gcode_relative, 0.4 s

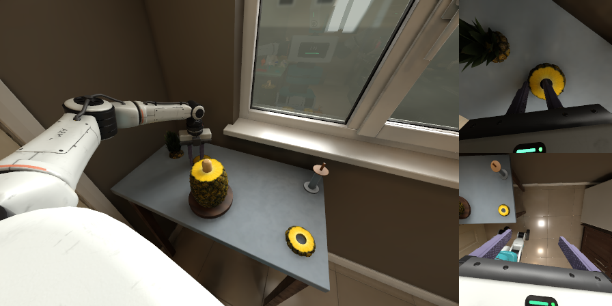R 402 -282 413, 0 0 -100, 0 -100 0, 128. L 509 469 17, -8 7 -99, 77 -63 -11, 37. Base. Head 33 40. Camera 142 46 523, 65 41 -64, 54 -84 0

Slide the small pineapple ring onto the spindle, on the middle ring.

T2 G91 G1 X-13.1 Y-14.3 Z19.8 A-3.0 B2.2 C-0.1 S34.0
